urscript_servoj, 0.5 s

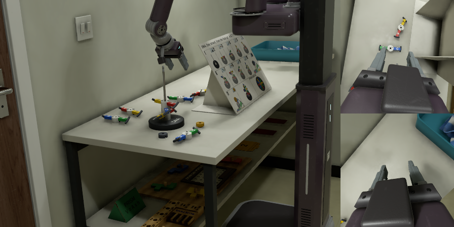R joints 69 27 43 102 -36 -29 8, 276 -558 1004, 46 -37 -81, -63 -78 0, 60. L joints 18 20 76 63 -131 -49 28, 369 154 964, -5 -62 -78, -100 4 4, 60. Torso joints 860. Base. Camera -517 1851 1350, 46 -84 -29, -88 -47 -6
servoj([1.1958, 0.4734, 0.7424, 1.7811, -0.6337, -0.5139, 0.1408]) # right
rq_move(93) # right
servoj([0.3141, 0.3504, 1.3278, 1.1043, -2.2891, -0.8635, 0.4951]) # left
rq_move(93) # left
set_torso([0.860])
set_base([0.000, 0.000, 0.0000])

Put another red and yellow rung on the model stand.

servoj([1.1969, 0.4730, 0.7392, 1.7840, -0.6371, -0.5147, 0.1429]) # right
servoj([-0.0421, 0.6801, 1.2980, 0.8758, -2.1339, -0.7703, 0.4055]) # left
